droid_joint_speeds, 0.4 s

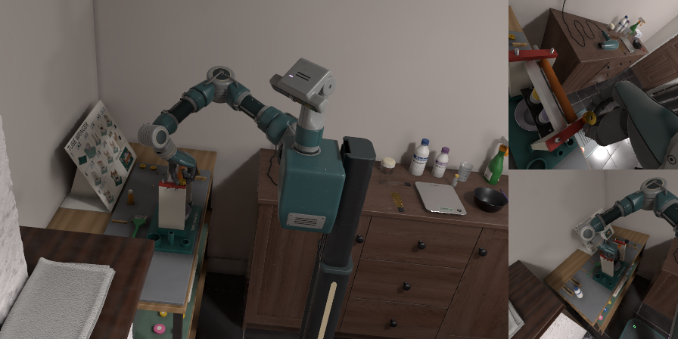R joints 109 38 -115 103 118 -108 -153, 421 -173 259, -1 -1 -100, -83 -56 1, 19, tips 14 31 124, 24 66 125, 7 65 125, -10 41 64, -21 39 58. Torso joints 714. Base. Camera 209 1233 1194, -1 -85 -52, -99 -5 10

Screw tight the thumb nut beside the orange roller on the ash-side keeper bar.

[-0.01, 0.33, -0.04, -0.20, 0.56, 0.47, 1.23, 0.96, 0.000, -0.003, 0.000, 0.000, -0.001, -0.002, 0.000, 0.000, 0.000, 0.000, 0.000, -0.008, 0.001, 0.000, -0.004, 0.004, 0.000, 0.000, 0.000]
